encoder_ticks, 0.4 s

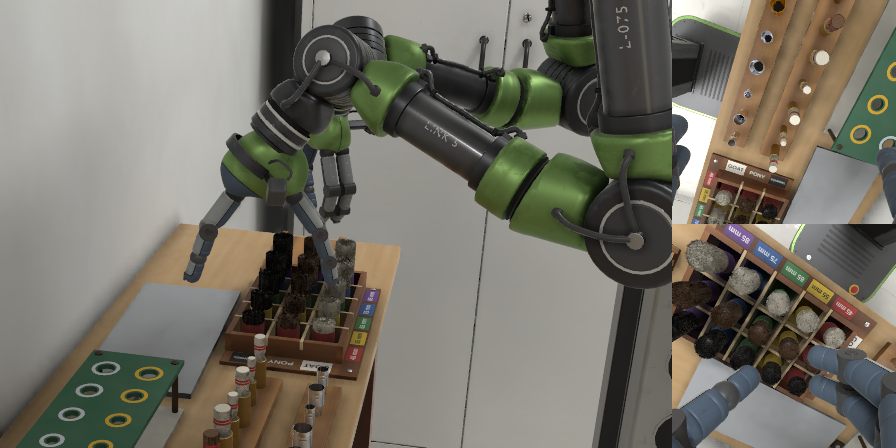R joints -31 -19 126 -40 -98 -106, 343 -147 187, 1 0 -100, -61 79 0, 33, tips 0 -26 145, 12 25 146, -12 25 147. L joints -20 -22 134 -22 -79 -147, 360 161 223, 0 0 -100, 96 26 0, 126, tips 0 75 145, 12 -74 147, -12 -74 147. Torso joints 820. Base. Camera 160 1187 675, 11 -93 -36, -99 -14 5
1699,1833,3482,1591,930,841,33,0,-26,145,12,25,146,-12,25,147,1817,1798,3577,1795,1147,376,126,0,75,145,12,-74,147,-12,-74,147,820,0,0,2048

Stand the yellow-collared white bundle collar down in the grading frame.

1713,1856,3508,1577,874,824,34,0,-26,145,12,25,146,-12,25,146,1817,1798,3577,1795,1147,376,126,0,75,145,12,-74,147,-12,-74,147,820,0,0,2048
